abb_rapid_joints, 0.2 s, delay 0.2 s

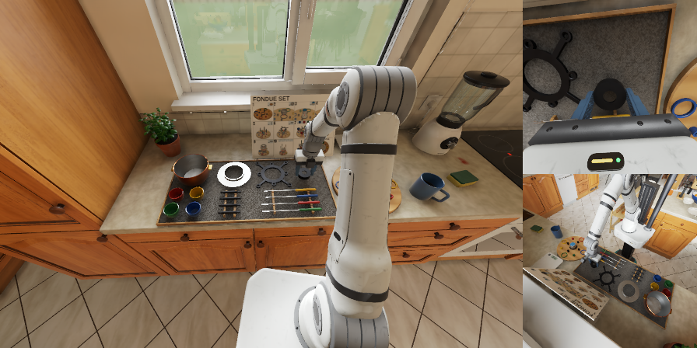R joints -4 35 104 1 40 -7, 590 44 50, 1 1 -100, 18 -98 -1, 57. Torso joints 558. Base. Camera 1 161 687, 66 9 -75, 13 -99 0
MoveAbsJ [-4.4,35.5,104.3,1.1,39.8,-6.7], vmax, fine, tool0;
g_MoveTo 57.1;
Set_torso [557.7];
Set_base [0.0,0.0,0.0];

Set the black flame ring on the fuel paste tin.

MoveAbsJ [4.0,32.6,104.3,1.1,42.9,-15.1], vmax, fine, tool0;
g_MoveTo 47.6;
Set_base [0.1,0.0,0.0];
